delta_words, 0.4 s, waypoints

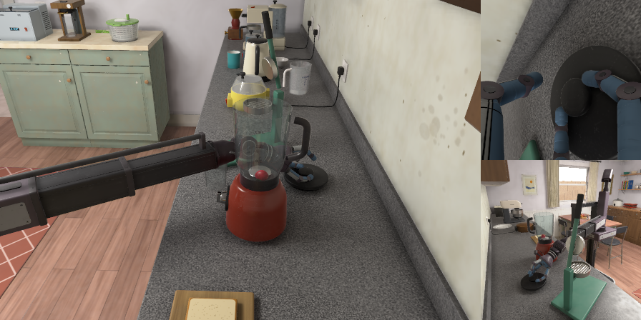R 225 637 1032, 85 44 28, -42 90 -14, 55, tips 0 -33 146, 31 19 148, -31 19 148. Camera 692, 0 51 86, 100 -1 0

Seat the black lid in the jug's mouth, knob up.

R up 26 close 15t500500500i492497498m510497497
